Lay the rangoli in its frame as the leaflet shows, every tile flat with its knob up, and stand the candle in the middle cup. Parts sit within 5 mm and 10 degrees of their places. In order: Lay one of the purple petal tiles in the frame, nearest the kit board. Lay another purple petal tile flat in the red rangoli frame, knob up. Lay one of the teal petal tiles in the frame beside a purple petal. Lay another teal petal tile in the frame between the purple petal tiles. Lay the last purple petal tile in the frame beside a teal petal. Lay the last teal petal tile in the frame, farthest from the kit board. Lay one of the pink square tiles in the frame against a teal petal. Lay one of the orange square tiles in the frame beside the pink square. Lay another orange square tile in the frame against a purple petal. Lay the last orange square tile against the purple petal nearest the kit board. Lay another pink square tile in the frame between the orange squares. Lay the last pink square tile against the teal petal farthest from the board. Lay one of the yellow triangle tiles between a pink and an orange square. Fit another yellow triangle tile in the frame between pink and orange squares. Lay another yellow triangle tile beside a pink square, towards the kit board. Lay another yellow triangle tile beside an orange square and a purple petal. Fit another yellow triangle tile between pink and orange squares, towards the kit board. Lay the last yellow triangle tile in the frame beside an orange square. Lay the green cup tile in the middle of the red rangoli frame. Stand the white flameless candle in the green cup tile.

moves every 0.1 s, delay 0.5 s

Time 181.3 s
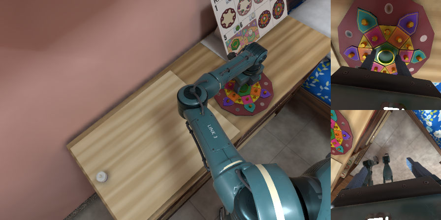C563 R634655338500600500600500506110e703610312 L561707373500600500586500551054e505639324

L482469488
L468477479500501500500e463485481
L459487473500501500500
L456494470500502500500
L456498470
L456501469499501500500
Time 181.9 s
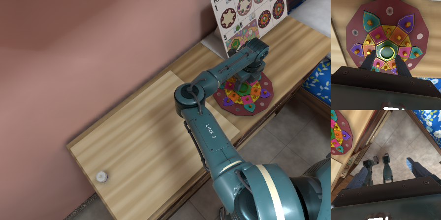C563 R634655339500600500600500506110e703610312 L559697371500600500587500550054e499634322

L456501469499501500500
L456500470e470493459
L456500470500502500500
L455500470
L456501471499501501500
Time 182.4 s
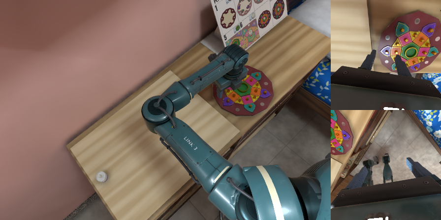C563 R634655339500600500600500506110e703611312 L536692357500600501588499548054e476631305

L456501470499501501500
L456500469500501500500
L455500469500501500500
L455500470500502500500
L456500471
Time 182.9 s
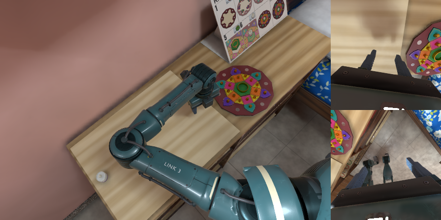C563 R634655338500600500600500506110e703611312 L511692341501600501589499546054e461629281

L456500470500501501500
L456500470500501501500
L456500470500501500500
L456500470499502500500
L455500470e506498471
